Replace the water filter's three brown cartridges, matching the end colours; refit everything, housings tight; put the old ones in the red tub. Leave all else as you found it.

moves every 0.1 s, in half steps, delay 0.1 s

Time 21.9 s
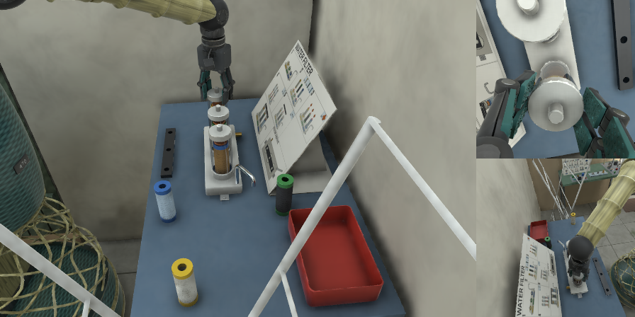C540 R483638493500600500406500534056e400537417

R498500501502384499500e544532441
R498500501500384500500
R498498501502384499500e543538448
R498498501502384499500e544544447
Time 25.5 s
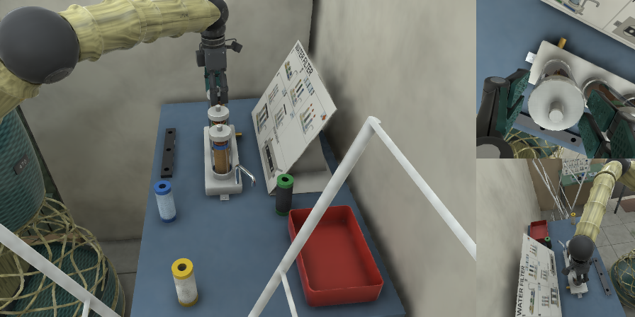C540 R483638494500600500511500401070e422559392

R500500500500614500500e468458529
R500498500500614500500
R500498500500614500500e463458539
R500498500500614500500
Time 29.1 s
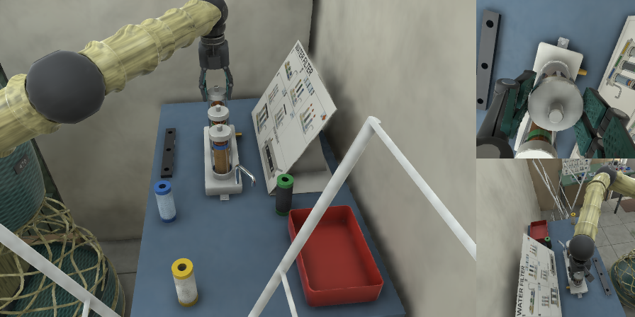C540 R483637494501600500599499516057e430574385

R500490500500394500500e516536492
R500486500500394500500e513530495
R500484500500396500500e511528496
R498494501500424500500
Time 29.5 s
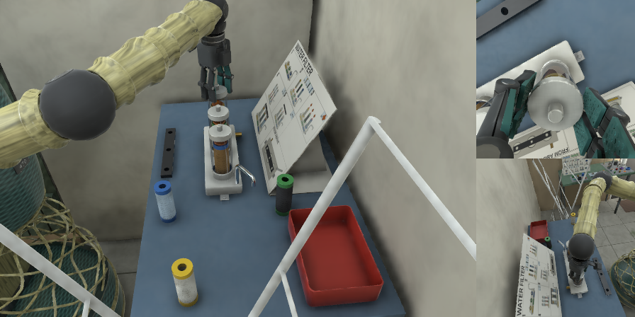C540 R483635494500600500557500582057e434581384

R500500500500466500500
hold
R498498501
hold
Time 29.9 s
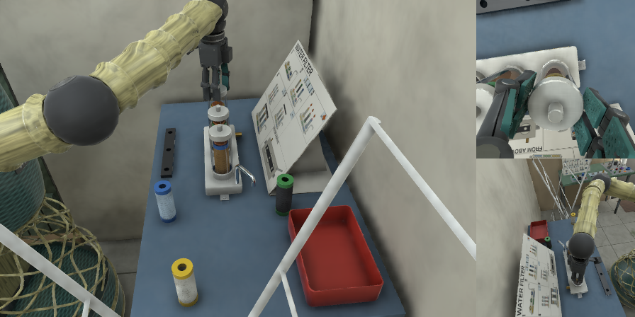C540 R483635494500600500535500594057e435584383

R500492500500516500500
R500478500500542500500e492480503
R498454501500570500500e486464507
R498434501500592500500e477446513
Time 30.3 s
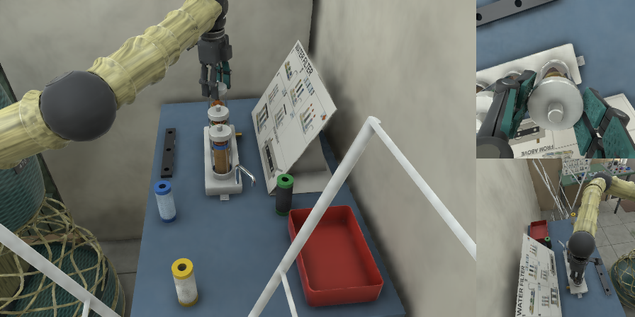C540 R483632494500600500555500584057e434582384

R500418500500602500500e468434516
R498410501501604502500e465430520
R498410501501606502500e463432522
R499414503498604501500e460434525
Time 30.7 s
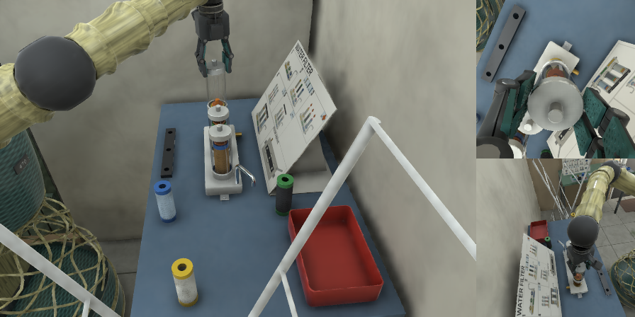C540 R483614494500600501597500522057e428569387

R488434502498604501500e460438519
R469460503500602500500e462442506
R452488503500598500500e462448495
R439512503500594500500e460450491
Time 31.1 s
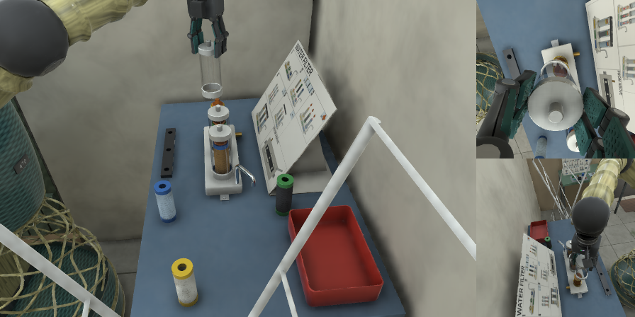C540 R479603494500600500585500448057e419555390

R434530507500594500500e460452491
R436546507501594502500e463454497
R445560506501596502500e463458505
R456572503501600502500e463462516
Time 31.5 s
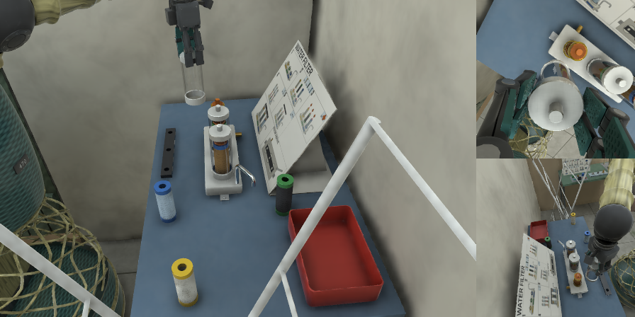C540 R465611495501600500530500405057e410544389

R467582504501604502500e465466528
R477586502501606502500e467470538
R485588501501602502500e471474547
R492584501500588500500e478482549
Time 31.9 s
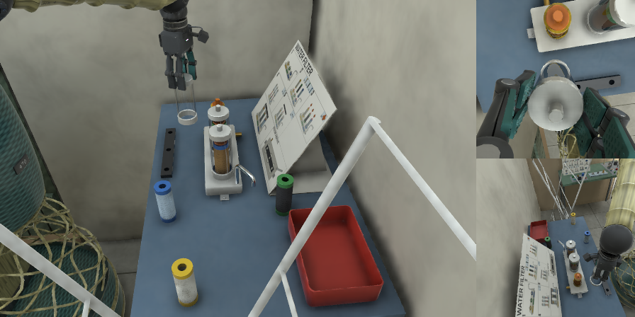C540 R459629496500600500454500411057e403537394

R496576500500568500500e487490545
R497558499500538500500e498500530
R497538499e505506513
R500524500e507508506
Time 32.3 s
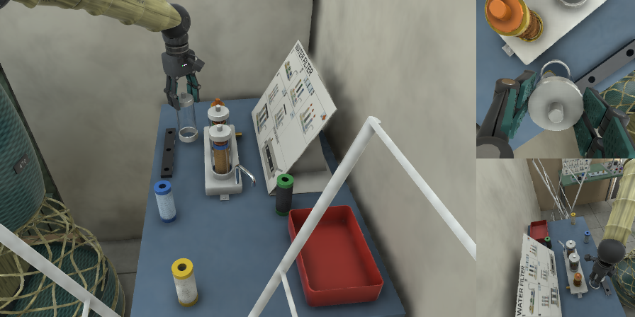C540 R458644496500600500422500437057e400535403

R500514500500500500500e506506504
hold
hold
hold
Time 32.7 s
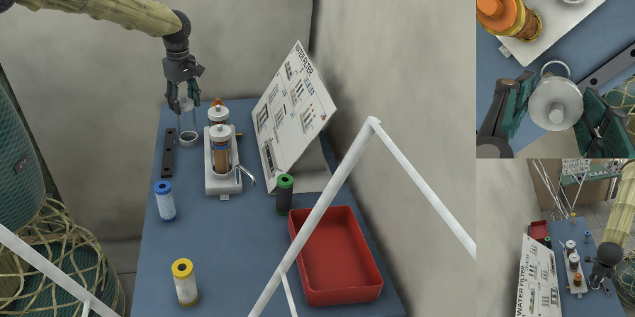C540 R458647496500600500422500437057e401536404

R500500500500500500519
hold
hold
hold
hold
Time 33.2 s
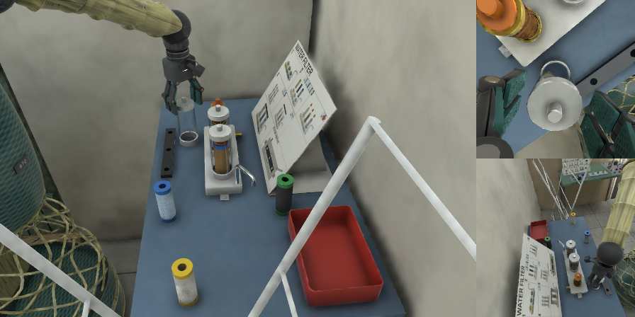C540 R458647496500600500422500437076e401536404

hold
R498490501500510500500
R498472501500528500500
R502448499500544500500e462470512
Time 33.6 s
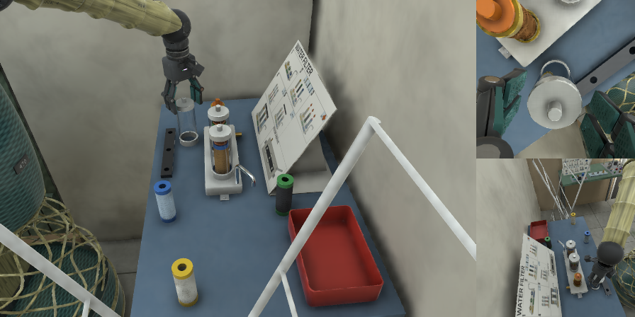C540 R458646496500600500419500442076e400535405

R505422496500558500500e451462512
R519420482500568500500e450462510
R540434459498570501500e462472506
R563462440498570501500e479486501
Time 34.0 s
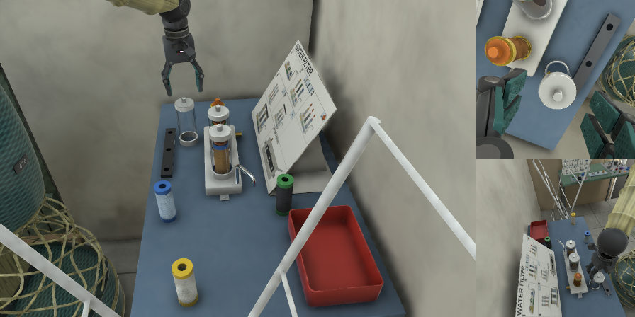C540 R461630493500600500401500483076e391527407

R576486429500570500500e496496500
R575502427500570500500e503502503
R574506428500568500500e508506510
R562508438498562501500e507508514
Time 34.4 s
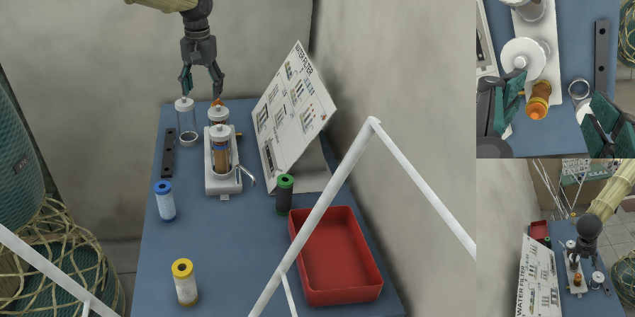C540 R476627478500600501407500536076e389526407

R545506455498552501500e504506516
R527504475499534498500e500504513
R509502490499514498500e498500507
R501500497e498498505
